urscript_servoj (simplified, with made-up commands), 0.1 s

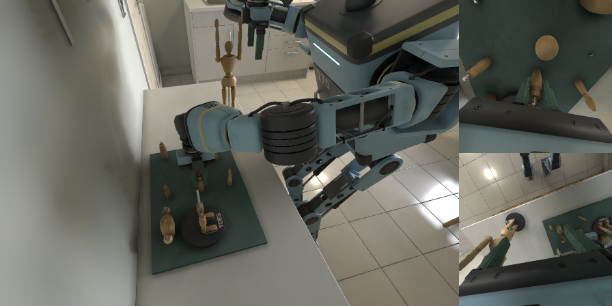R joints 122 28 -60 120 -67 115 -82, 349 -111 371, 0 0 -100, 0 100 0, 110. L joints 115 19 -114 75 -89 77 -26, 565 161 54, -3 20 -98, -99 -13 0, 21. Torso joints 421. Base. Camera 530 634 629, -9 -72 -69, -99 13 0
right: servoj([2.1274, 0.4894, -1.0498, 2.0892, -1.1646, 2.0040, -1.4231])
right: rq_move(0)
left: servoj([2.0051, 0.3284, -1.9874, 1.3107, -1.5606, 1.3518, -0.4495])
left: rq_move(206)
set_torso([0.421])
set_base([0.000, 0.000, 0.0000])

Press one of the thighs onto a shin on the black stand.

left: servoj([2.0136, 0.3317, -1.9841, 1.3176, -1.5563, 1.3595, -0.4486])
left: rq_move(254)
